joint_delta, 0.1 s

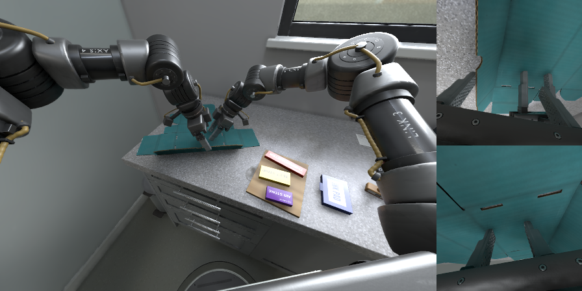R joints 111 18 -126 81 -27 34 83, 625 -52 18, 2 56 -83, -100 3 0, 50. L joints 114 7 -102 91 -62 15 86, 551 -28 72, 17 -30 -94, 98 -3 18, 104. Torso joints 635. Base. Head -8 44. Camera 127 -12 425, 71 -10 -69, -14 -99 0

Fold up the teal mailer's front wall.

R488492494494499495497501 L473481481389499588433491 T499 B500500500
